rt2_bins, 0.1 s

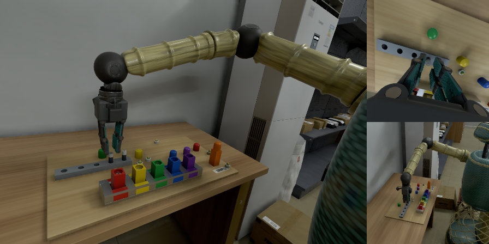R 682 250 85, 0 0 -100, -11 -99 0, 20. Camera 162 448 355, 69 -65 -30, -65 -75 13

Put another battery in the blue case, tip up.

0 128 128 125 128 128 128 216
